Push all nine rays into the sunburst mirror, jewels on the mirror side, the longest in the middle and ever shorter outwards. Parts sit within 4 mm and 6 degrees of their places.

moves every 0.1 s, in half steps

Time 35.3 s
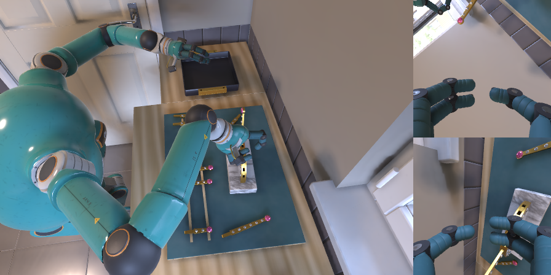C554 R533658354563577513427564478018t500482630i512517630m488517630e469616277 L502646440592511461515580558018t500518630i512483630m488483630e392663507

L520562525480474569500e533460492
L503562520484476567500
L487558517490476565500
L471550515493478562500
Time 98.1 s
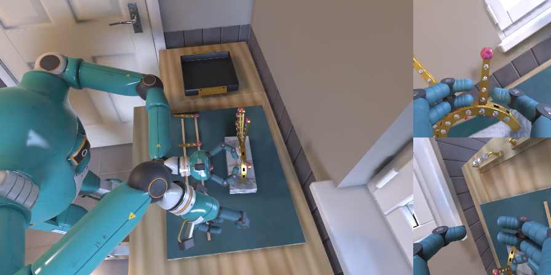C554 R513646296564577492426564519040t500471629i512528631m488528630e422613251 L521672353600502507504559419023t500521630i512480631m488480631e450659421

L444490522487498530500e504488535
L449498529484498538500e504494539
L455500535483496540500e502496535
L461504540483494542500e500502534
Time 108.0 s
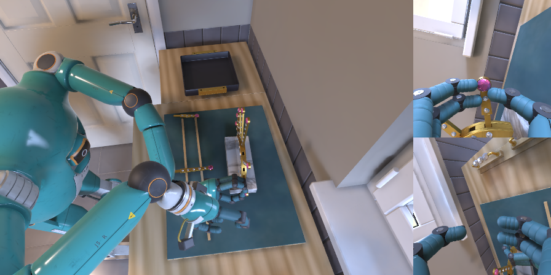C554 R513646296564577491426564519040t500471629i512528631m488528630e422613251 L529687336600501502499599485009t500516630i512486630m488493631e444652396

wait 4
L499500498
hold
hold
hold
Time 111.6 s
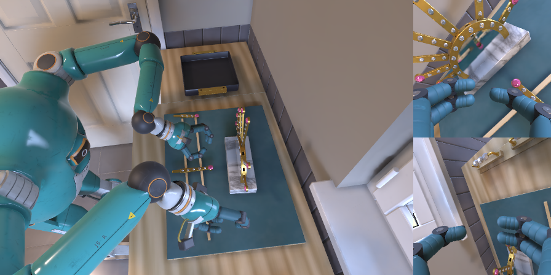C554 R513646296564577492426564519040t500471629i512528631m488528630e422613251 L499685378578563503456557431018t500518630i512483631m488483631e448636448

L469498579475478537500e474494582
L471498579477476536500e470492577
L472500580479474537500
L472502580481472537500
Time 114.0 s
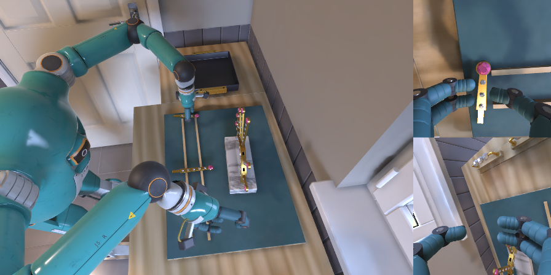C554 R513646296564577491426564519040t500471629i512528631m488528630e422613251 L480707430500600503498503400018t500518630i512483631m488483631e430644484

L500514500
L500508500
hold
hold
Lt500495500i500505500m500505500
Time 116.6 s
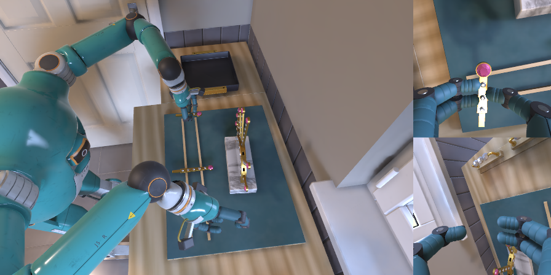C554 R513646296564577491426564519040t500471629i512528631m488528630e422613251 L485690415527596504484509402007t500513630i512490631m488489631e434636478

L528472413508522463500e533482445
L527474411510520462500
L527474411512520462500
L527478411512520464500
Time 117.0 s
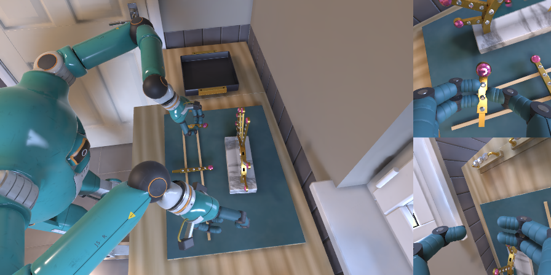C554 R513646296564577491426564519040t500471629i512528631m488528630e422613251 L492683395553584505473523406007t500513630i512490631m488489631e442633464

L530480413512518464500
L532482412514516463500e527490416
L534482411517516464500e522488409
L534484411519516463500e518496408
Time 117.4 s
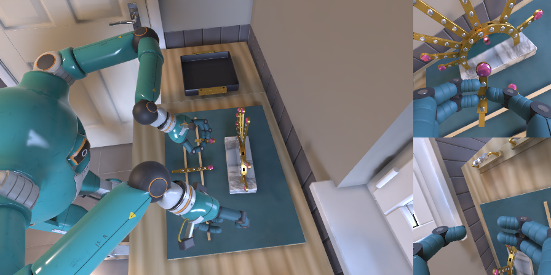C554 R513646296564577491426564519040t500471629i512528631m488528630e422613251 L500679375575566506470541414007t500513630i512490631m488489631e448632446

L536486412519514463500e513500406
L537488414519512463500e507502408
L540486415520512461500e501506404
L542490417521510463500e496512406
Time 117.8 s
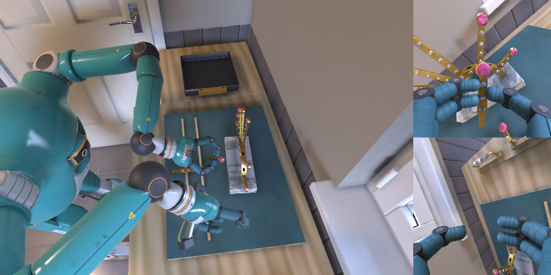C554 R513646296564577491426564519040t500471629i512528631m488528630e422613251 L509675356591541506477561424007t500513630i512490631m488489631e450632425

L548492421522510462500e491520405
L552494426522508462500e486526407
L555500440521506465500e483534419
L556502456518504468500e482540434
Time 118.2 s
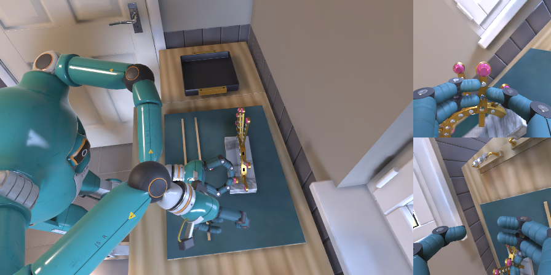C554 R513646296564577491426564519040t500471629i512528631m488528630e422613251 L520673340599513505493578437007t500513630i512490631m488489631e447638405

L552506479513502478500e487536458
L544508497509502488500e493524481
L527506505504500494500
L510504505
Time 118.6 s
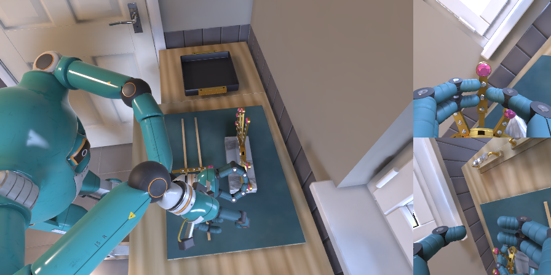C554 R513646296564577491426564519040t500471629i512528631m488528630e422613251 L529674337600501505502582443007t500513630i512490631m488489631e445644398

hold
hold
hold
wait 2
L503502501
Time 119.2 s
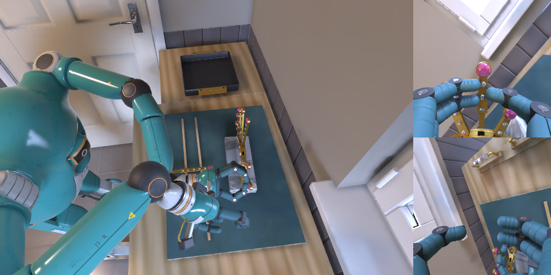C554 R513646296564577491426564519040t500471629i512528631m488528630e422613251 L529674337600501505502582443007t500513630i512490631m488489631e445644398

hold
hold
hold
L496504508499502503500
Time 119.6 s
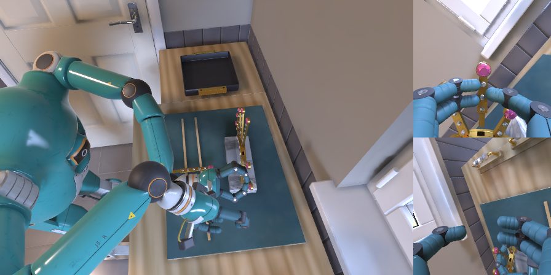C554 R513646296564577491426564519040t500471629i512528631m488528630e422613251 L529674337600501505502582443007t500513630i512490631m488489631e445644398

L493508515499504503500
L495508517
L500508511
L501508508
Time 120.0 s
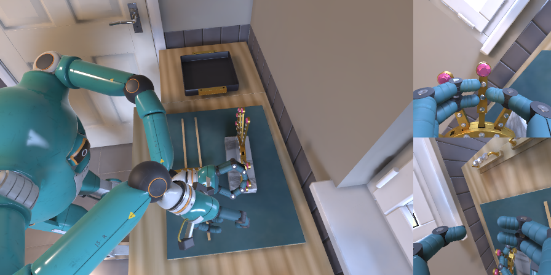C554 R513646296564577491426564519040t500471629i512528631m488528630e422613251 L529676340600502503500582443007t500513630i512490631m488489631e446644402

L498506507
L500504506
hold
L500500500
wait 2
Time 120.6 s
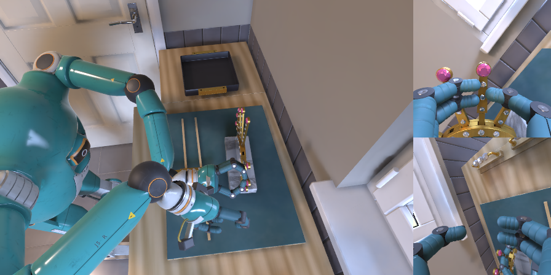C554 R513646296564577491426564519040t500471629i512528631m488528630e422613251 L529677341600502503500582443007t500513630i512490631m488489631e447644403

hold
hold
L499498498
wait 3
L498504507
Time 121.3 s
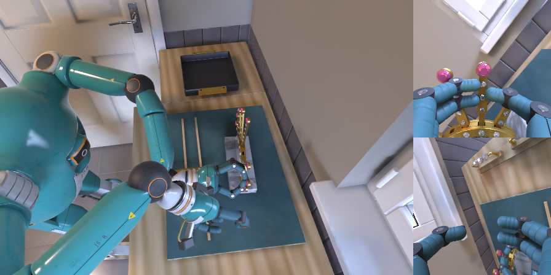C554 R513646296564577491426564519040t500471629i512528631m488528630e422613251 L529677341600502503500582443007t500513630i512490631m488489631e447644403

L498510513
L500514519
L500514519
L498510513
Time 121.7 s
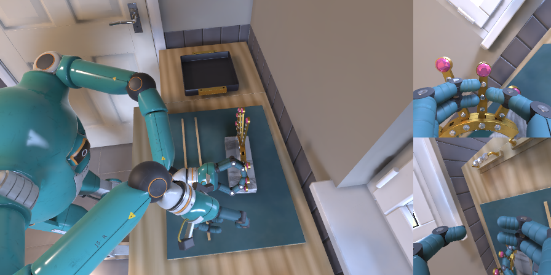C554 R513646296564577491426564519040t500471629i512528631m488528630e422613251 L528679345600502503500582443007t500513630i512490631m488489631e448645406

L499506509t500493495i500505498m500505498
L500504506t500498498i500502499m500502499
Lt500501500i500499500m500499500e499492498
Lt500502500i500498500m500498500
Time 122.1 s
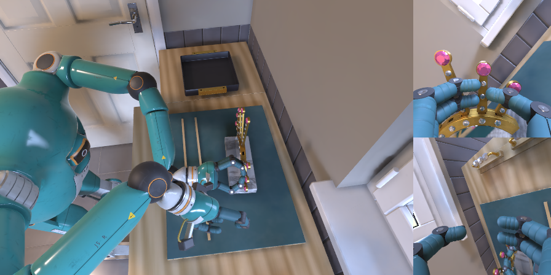C554 R513646296564577491426564519040t500471629i512528631m488528630e422613251 L528680346600502503500582443007t500514630i512490631m488489631e448644407

Lt500504500i500496500m500496500
Lt500505500i500495500m500495500
Li500495500m500495500
hold
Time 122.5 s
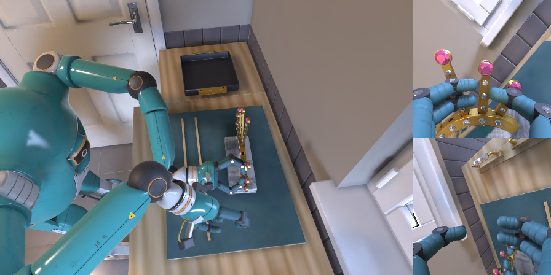C554 R513646296564577491426564519040t500471629i512528631m488528630e422613251 L528680346600502503500582443017t500518630i512485631m488484631e448644407

hold
Lt500500499
Lm500500499
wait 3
L487500498
L472500499501500502500e503502514
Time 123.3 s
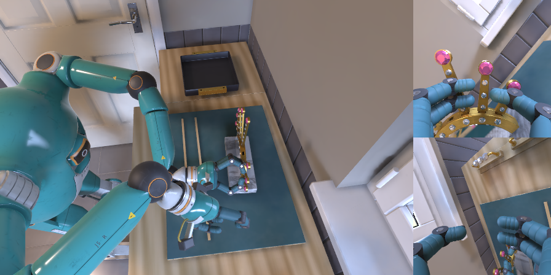C554 R513646296564577491426564519040t500471629i512528631m488528630e422613251 L527680346600502503500582443018t500518629i512483631m488483630e448644407

L452492503498500513500e508498529
L439488507496498525500e507478538
L437488514493498534500e506462540
L442490517492496543500
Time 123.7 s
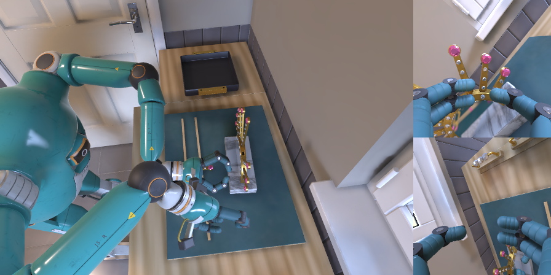C554 R513646296564577491426564519040t500471629i512528631m488528630e422613251 L517679347599516503489580441018t500518629i512483631m488483630e449640415

L450496520487494547500
L455496523484492549500
L459500523482490549500e502486535
L464500524481486547500e501490532
